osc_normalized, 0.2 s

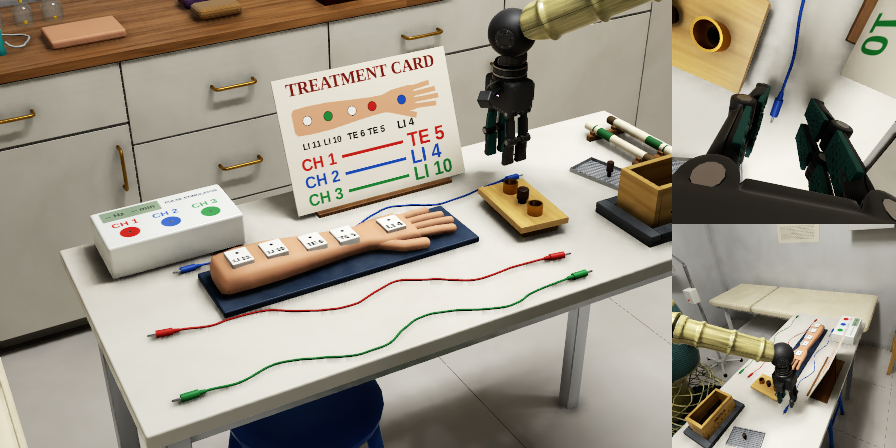R 838 -403 70, -1 0 -100, 93 -37 -1, 40. Camera 24 1071 885, 56 -66 -51, -78 -63 -3

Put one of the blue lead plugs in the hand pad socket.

[0.001, -0.006, -0.021, -0.002, -0.001, -0.026, 0.28]
